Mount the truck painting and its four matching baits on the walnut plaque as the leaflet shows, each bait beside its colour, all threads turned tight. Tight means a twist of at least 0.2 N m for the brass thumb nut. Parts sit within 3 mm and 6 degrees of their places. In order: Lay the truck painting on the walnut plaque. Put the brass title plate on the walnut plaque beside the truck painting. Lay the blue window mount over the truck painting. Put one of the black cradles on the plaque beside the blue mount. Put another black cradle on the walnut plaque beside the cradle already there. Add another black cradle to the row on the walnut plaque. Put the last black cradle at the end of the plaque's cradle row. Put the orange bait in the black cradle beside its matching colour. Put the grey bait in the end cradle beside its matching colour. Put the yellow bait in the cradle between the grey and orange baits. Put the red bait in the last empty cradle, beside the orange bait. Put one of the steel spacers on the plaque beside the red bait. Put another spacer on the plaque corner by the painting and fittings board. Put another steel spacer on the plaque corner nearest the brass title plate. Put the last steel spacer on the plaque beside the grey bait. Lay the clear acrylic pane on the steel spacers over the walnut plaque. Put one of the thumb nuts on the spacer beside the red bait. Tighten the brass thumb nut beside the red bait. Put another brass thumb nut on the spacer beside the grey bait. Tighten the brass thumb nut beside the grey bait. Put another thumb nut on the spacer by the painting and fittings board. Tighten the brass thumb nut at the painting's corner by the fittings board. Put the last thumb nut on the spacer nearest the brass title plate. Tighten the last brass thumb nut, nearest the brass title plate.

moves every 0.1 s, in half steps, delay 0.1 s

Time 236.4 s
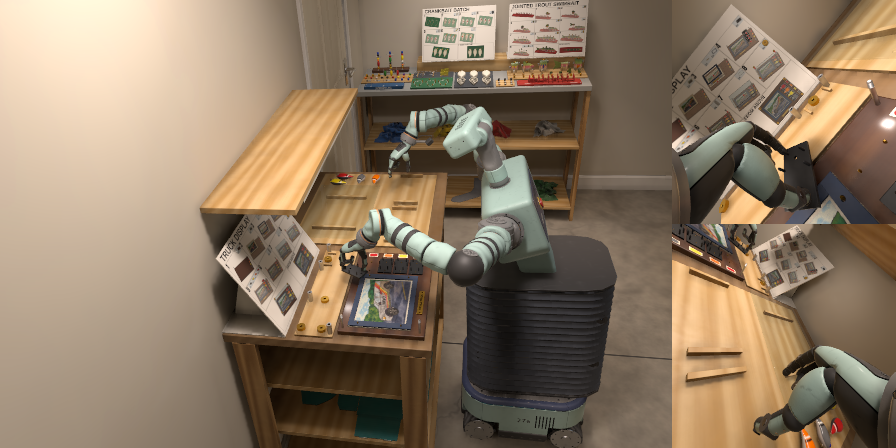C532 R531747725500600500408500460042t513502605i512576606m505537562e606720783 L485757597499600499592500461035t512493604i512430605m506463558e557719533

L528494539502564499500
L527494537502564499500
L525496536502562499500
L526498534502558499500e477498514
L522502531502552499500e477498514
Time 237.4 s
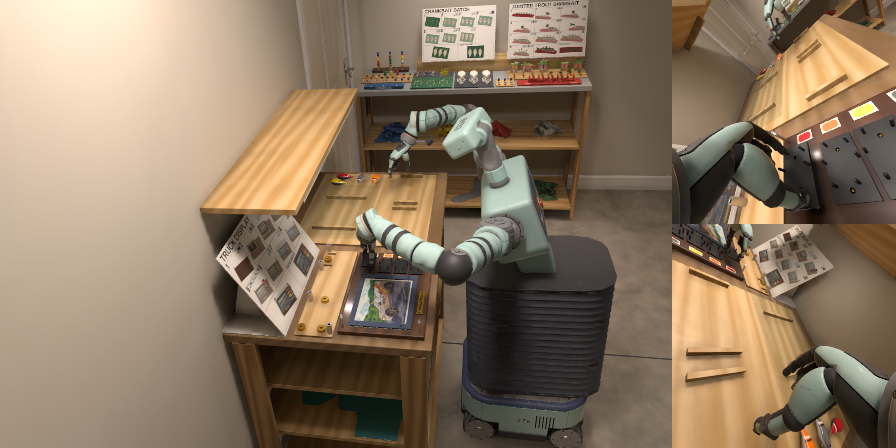C532 R531747725500600500408500460042t513502605i512576606m505537562e606720783 L497761613500600500524500403035t512493604i512430605m506463558e550721537

L504510501
hold
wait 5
L501498498
hold
hold
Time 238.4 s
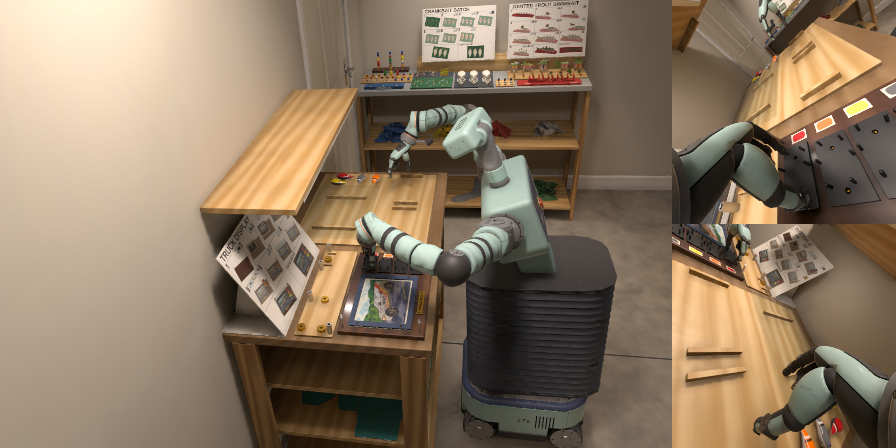C532 R531747725500600500408500460042t513502605i512576606m505537562e606720783 L497763613500600500523500403035t512493604i512430605m506463558e550721537

hold
L502500501499498502500
L502504501499496502500
L504506499
L502506499
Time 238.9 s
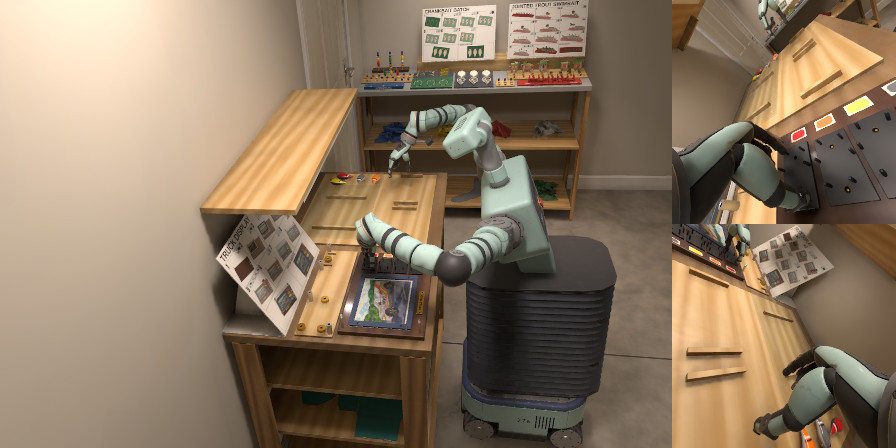C532 R531747725500600500408500460042t513502605i512576606m505537562e606720783 L497764613500600500524500403035t512493604i512430605m506463558e551721537

L502506501
L502504501
hold
hold
L504500499496500507500
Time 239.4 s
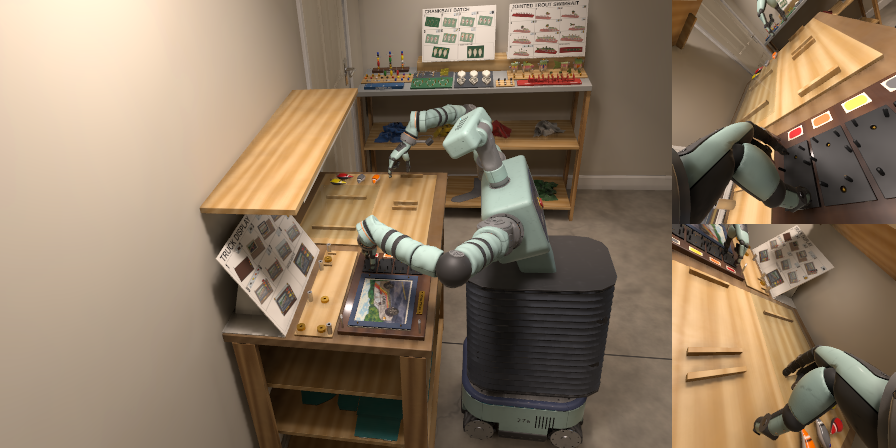C532 R531747725500600500408500460042t513502605i512576606m505537562e606720783 L497766613500600500524500403034t513493604i512430605m506463558e550722537

L504502499494500513500
L504502499
hold
hold
L501504498499500498500
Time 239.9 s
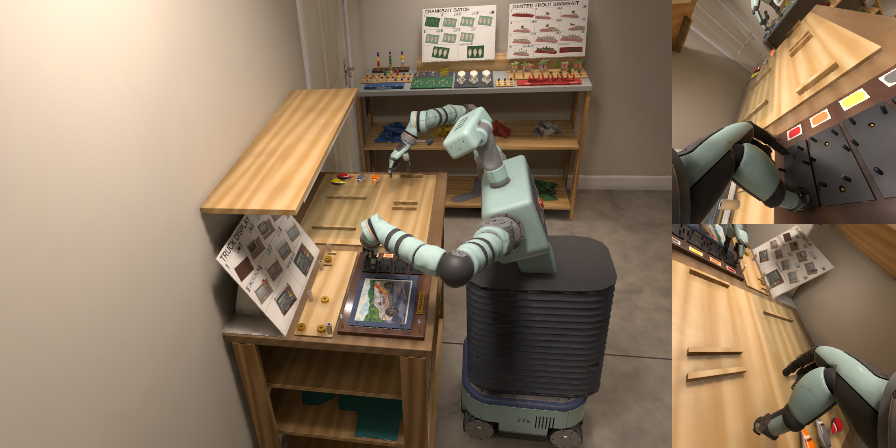C532 R531747725500600500408500460042t513502605i512576606m505537562e606720783 L497766613494600498524500403034t513493604i512430605m506463558e551721536

L501506498500500494500
hold
hold
L500498500500500500500
hold
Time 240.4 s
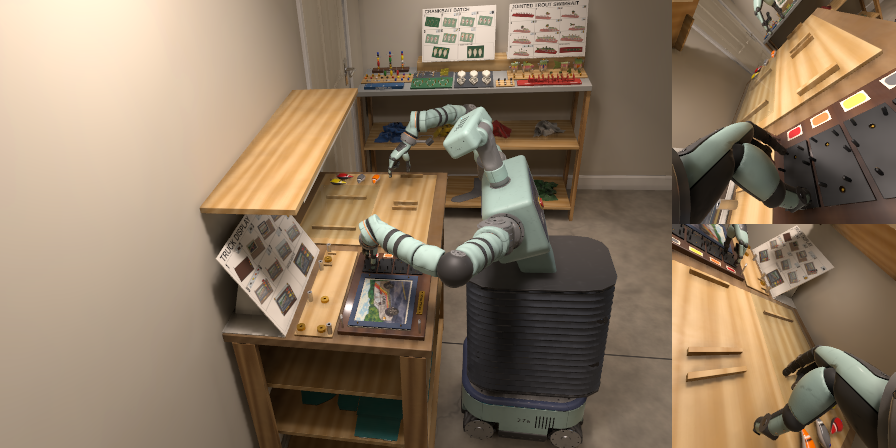C532 R531747726500600500408500460042t513502605i512576606m505537562e606720783 L497766613496600499524500403034t512493604i512430605m506463558e551722537

hold
L502498499
L502496501
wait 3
Lt499496500i501503500
Lt500498500i501501500
Lt500501500i499500500
Li499499500
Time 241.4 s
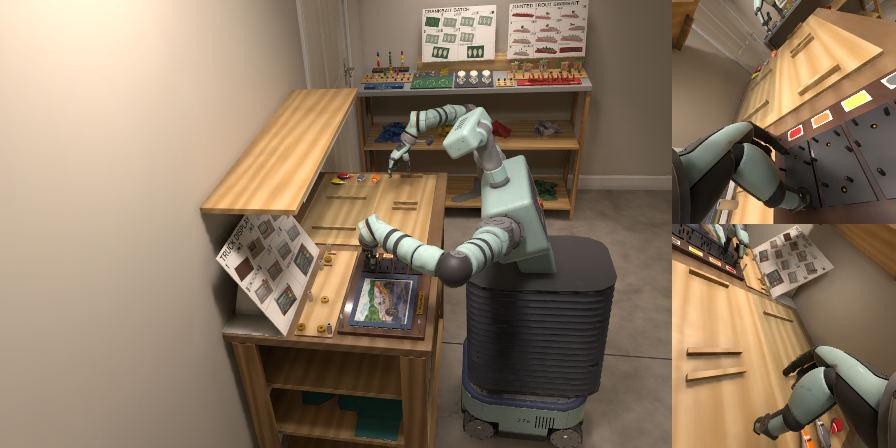C532 R531747725500600500408500460042t513502605i512576606m505537562e606720783 L497766614496600499524500403037t513496604i512429605m506463558e551722537

Lt500502500i500498500
L502498499t500502500i500497500
Lt500503500i500496500
Li500496500m500500501
Lt500501500m500500502
Lm500500503
Lm500500503
Lm500500503
L502494499
L502490499498500499500
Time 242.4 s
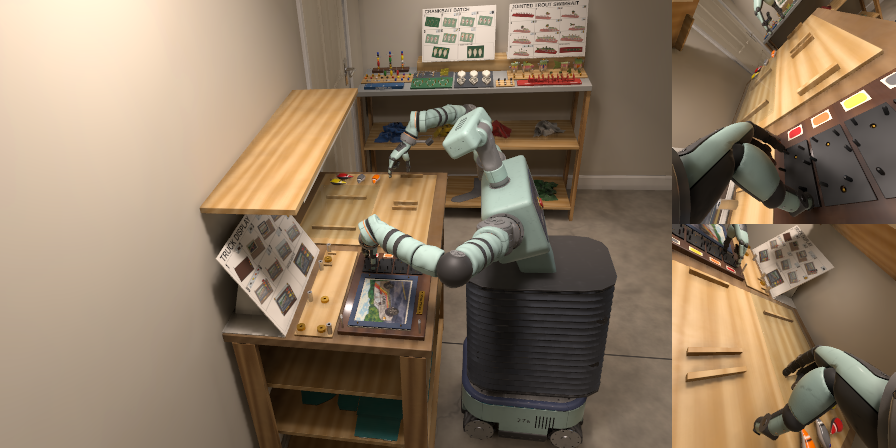C532 R531747725500600500408500460042t513502605i512576606m505537562e606720783 L497766613496600499524500403041t513498604i512424605m506463562e551722536

L502484499
L502482501
L502486501
L502490501
hold
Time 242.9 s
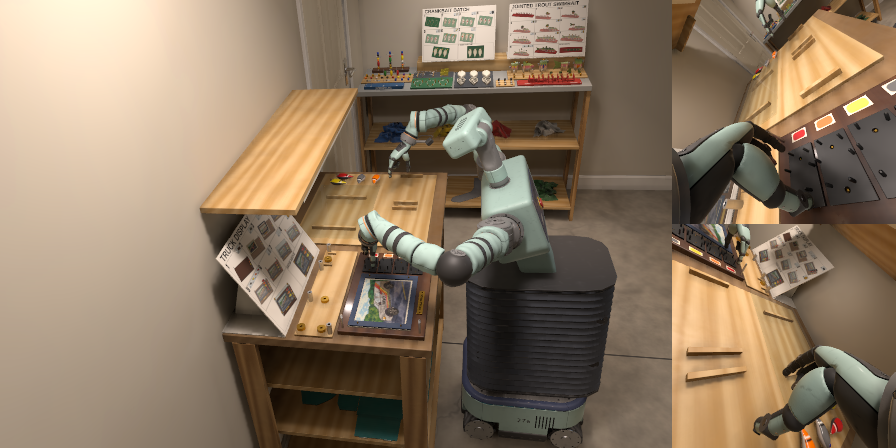C532 R531747725500600500408500460042t513502605i512576606m505537562e606720783 L497763613497600498524499403041t513498604i512424605m505463562e551721537

hold
R501496502500502500500i500501500 L502496499
R497492512500510500500t500504500i500497500 L506484502500496500500
R489488524500520500500i500496500 L510470503500492500500
R478496540500534500500t500504500 L515464504502484499500
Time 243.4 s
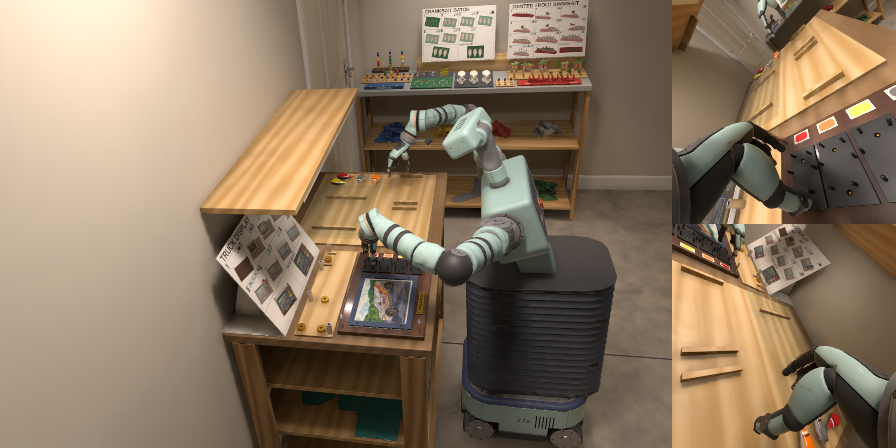C532 R529746728500600500405500468038t513504605i513574606m505537562e606720783 L497760614497600498527499404041t513498604i512424605m505463562e551720537

R470510554500548500500t500504500i500497500 L521462508502478499500
R463520564500556500500i500497500 L524462509501474498500
R460526570502562501500t500503500i500497500 L524462509502470499500
R461526570502562501500t500499500i500501500 L524466509502470499500
R463526566501558502500t500503500i500497500m500500499 L525470507501474498500
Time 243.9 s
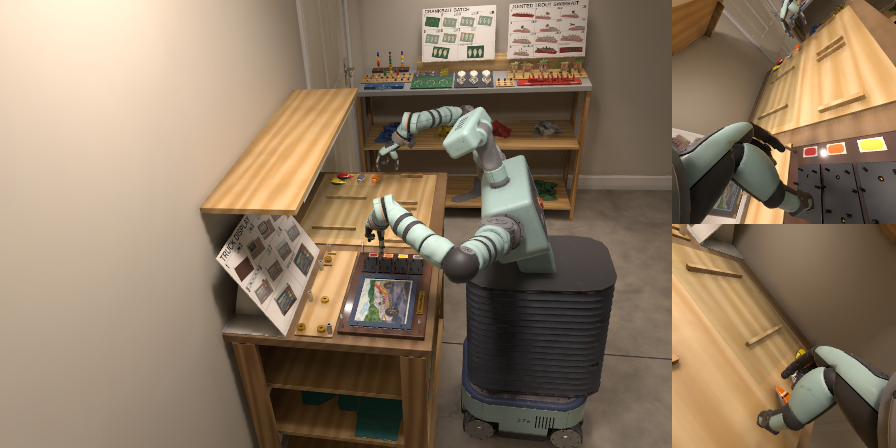C532 R519752746501600499402501520033t513508605i513570606m505537562e603721783 L503750616498600499551500414041t513498604i512424605m505463562e555718535

R467526559501552502500t500501500i500498500m500499500 L521476506501478498500
R473524551502546501500t500502500i500498500m500500499 L519480507502480499500
R478524542502538501500t500504500i500497500m500500498 L515486504502482499500
R482522534502530501500t500502500i500498500m500501500 L513492504500486500500
R488520521502522501500t500504500i500496500m500500499 L512498503500490500500
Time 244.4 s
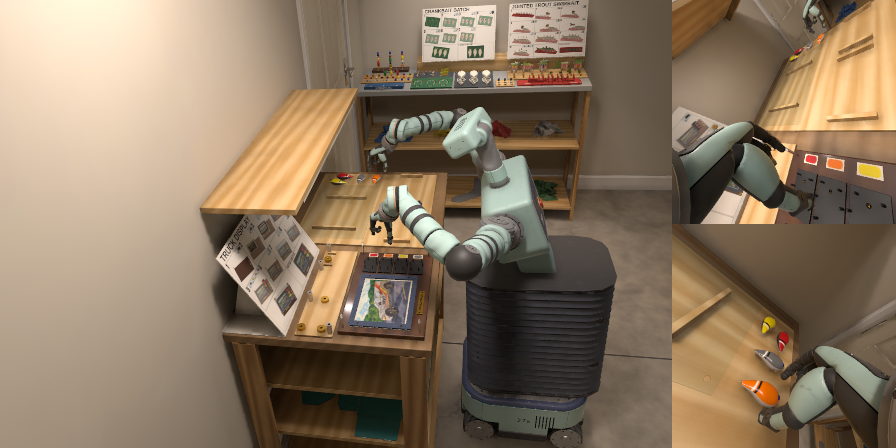C532 R511759759501600499418501557028t513512605i513567606m505537561e596724782 L508746618500600500566500425041t513498604i512424605m505463562e556716535

R494518513502512501500t500499500i500501500m500500502 L508504502
R499510504 L504504499500498500500
hold
hold
hold
L502496501
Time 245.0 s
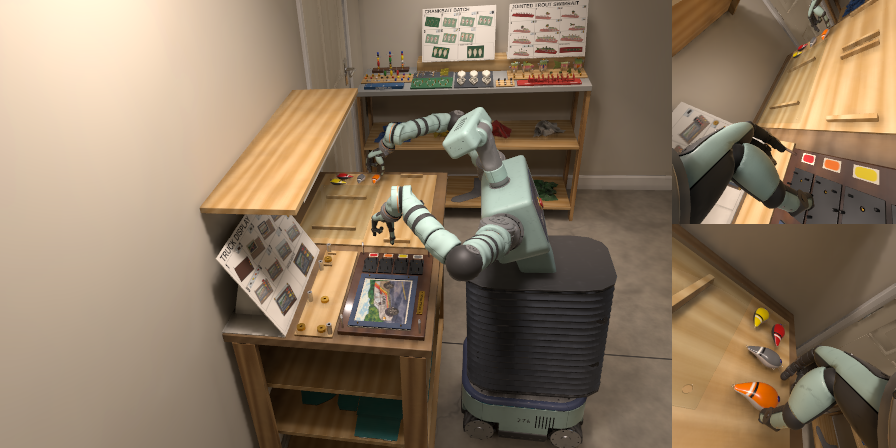C532 R510762761500600500421500561029t513511605i513568606m505537563e595725782 L509747618500600500568500427041t513498604i512424605m505463562e557716535

hold
hold
R499510496499502502500
R498524493
R499524496
R502518499
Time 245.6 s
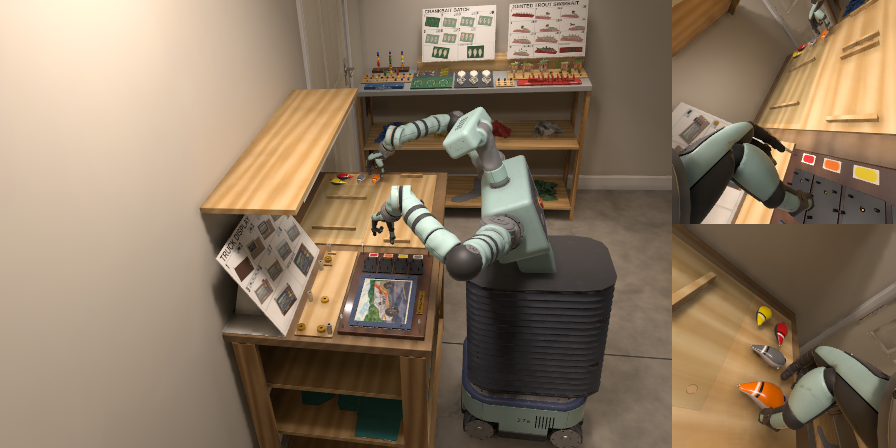C532 R510766760500600500421500562029t513511605i513568606m505537563e594726782 L509747618500600500568500427041t513498604i512424605m505463562e556716535

hold
R502500501
hold
hold
R502496499t500503500i500497500
Rt500505500i500495500
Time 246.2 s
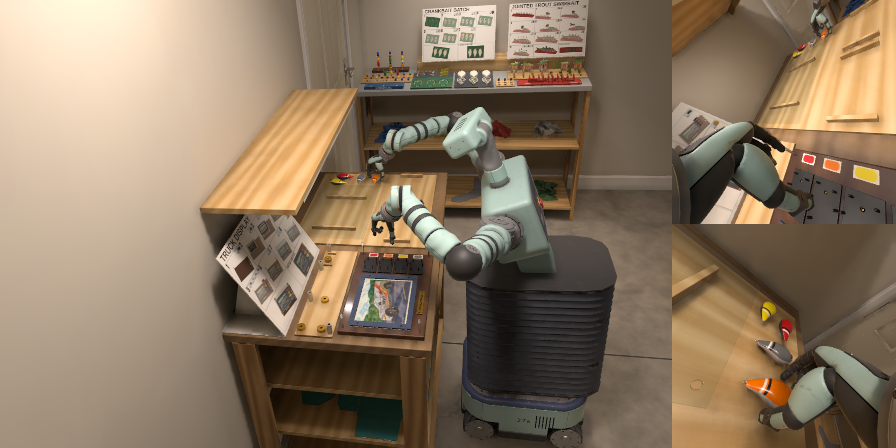C532 R510768760500600500422500562028t513511605i513568606m505537563e595727782 L509747618500600500568500427041t513498604i512424605m505463562e556716535

Rt500505500i500495500
Rt500505500i500494500
Rt500504500i500494500
Rt500504500i500493500
Rt500501500i500497500
